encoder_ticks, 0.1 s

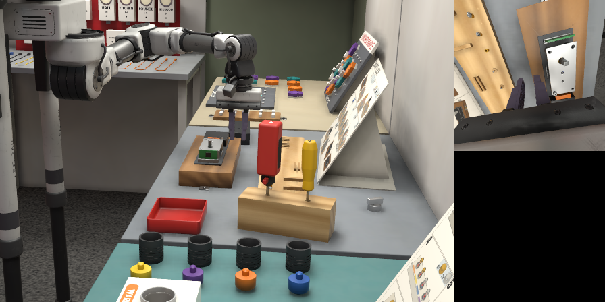R joints -82 97 83 124 -99 -92 48, 614 136 963, 0 1 -100, -100 0 0, 19. Torso joints 642. Base. Camera 719 -1506 1405, -8 96 -28, 100 9 2
1115,3148,2994,3453,922,997,2595,19,642,0,0,2048

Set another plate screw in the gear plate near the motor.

1193,3150,3014,3421,934,1012,2552,19,640,0,0,2048
